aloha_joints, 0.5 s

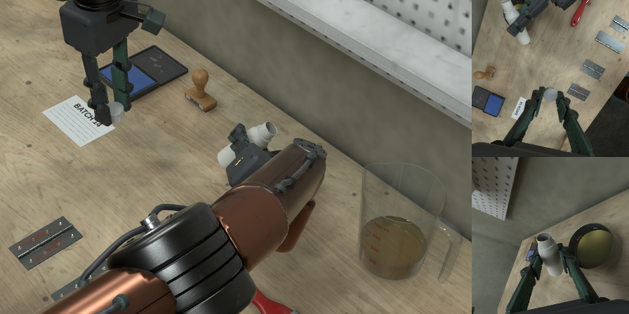R joints 101 30 -125 55 -124 -25 -71, 821 43 93, 53 76 -37, 43 -62 -66, 36. L joints 109 52 -93 90 113 -82 158, 649 160 199, 0 0 -100, -98 -20 0, 30. Torso joints 410. Camera 186 -623 950, 48 53 -69, 74 -67 1
[1.910, 0.913, -1.630, 1.567, 1.973, -1.430, 2.749, 0.22, 1.760, 0.528, -2.175, 0.964, -2.156, -0.441, -1.232, 0.26, 0.410]

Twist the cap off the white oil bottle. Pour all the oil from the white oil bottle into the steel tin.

[1.910, 0.913, -1.630, 1.566, 1.973, -1.431, 2.749, 0.13, 1.755, 0.523, -2.178, 0.963, -2.111, -0.446, -1.097, 0.18, 0.410]
